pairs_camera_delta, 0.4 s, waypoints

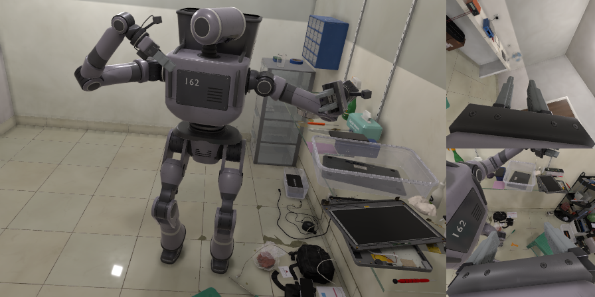R -182 -286 1194, 73 64 24, 10 25 -96, 94. L 299 -138 1024, -61 28 -74, -27 -95 -14, 30. Camera 645, 9 -89 -45

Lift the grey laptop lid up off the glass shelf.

R: position x=+0 y=+0 z=+0 | L: position x=+30 y=+54 z=-89 rotation rx=-1.6 ry=-25.8 rz=+13.2
